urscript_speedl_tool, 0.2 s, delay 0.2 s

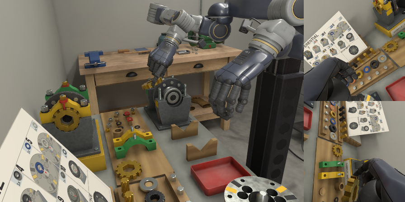R 6 273 849, -36 92 14, -39 -1 -92, 40, tips 17 8 125, 16 83 126, 6 45 63, -10 43 56, -22 42 51. L 167 237 493, 0 100 0, 96 0 29, 34, tips 15 -22 124, 21 -71 125, 4 -71 125, -13 -72 122, -28 -74 109. Base. Camera 505, -2 39 92, 100 5 0

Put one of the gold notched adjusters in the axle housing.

speedl(in_tool([-0.087, -0.135, -0.037, 0.09, 0.62, 0.40]), a=5) # right
rq_move(189) # right
set_thumb([0.000, 0.000, 0.000]) # right
set_index([0.000, 0.000, 0.000]) # right
set_middle([0.000, 0.000, 0.000]) # right
set_ring([0.000, 0.000, 0.000]) # right
set_little([0.000, 0.000, 0.000]) # right
speedl(in_tool([0.000, 0.000, 0.000, 0.00, 0.00, 0.00]), a=5) # left
rq_move(166) # left
set_thumb([0.000, 0.000, 0.000]) # left
set_index([0.000, 0.000, 0.000]) # left
set_middle([0.000, 0.000, 0.000]) # left
set_ring([0.000, 0.000, 0.000]) # left
set_little([0.000, 0.000, 0.000]) # left
set_base([0.000, 0.000, 0.00])
